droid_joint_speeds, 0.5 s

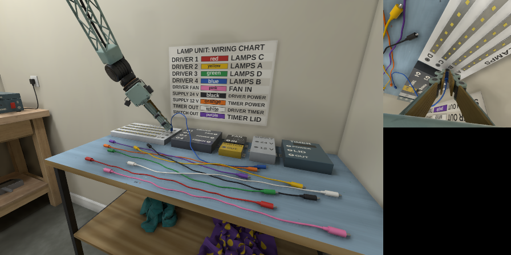R joints 2 50 100 -76 33 126, 930 -205 909, 29 -53 -79, 87 49 0, 12. Torso joints 145. Camera 185 -648 1155, 89 36 -29, 38 -92 0

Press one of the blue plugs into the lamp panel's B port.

[0.00, 0.00, 0.00, -0.01, 0.00, 0.00, 1.00, 0.000]
